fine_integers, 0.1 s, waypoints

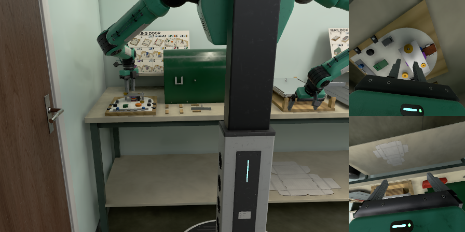R 200 -342 94, 59 0 -81, 0 100 0, 110. L 615 506 91, -1 0 -100, 77 -63 -1, 35. Base. Camera -1178 272 532, 95 -1 -32, -2 -100 -1
19998,-34179,9403,-14,25124,-32,11000,61495,50565,9071,-28363,-13409,90,3532,0,0,0

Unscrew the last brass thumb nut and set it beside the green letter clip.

20090,-34179,9374,-14,25126,-33,11000,63040,53037,9071,-30337,-7925,94,3532,0,-12,-3
